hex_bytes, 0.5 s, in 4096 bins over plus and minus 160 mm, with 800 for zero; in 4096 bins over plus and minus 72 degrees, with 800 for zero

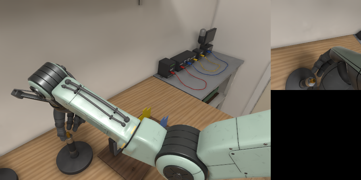R -224 478 400, -12 96 -25, 14 27 95, 39, tips 20 27 149, 31 85 149, 8 86 150, -13 48 79. Base. Camera 641, 2 59 81, 100 -3 0

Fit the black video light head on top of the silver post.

7277DD64F7967925EBAAB800800800800800800800800800800800800800800800
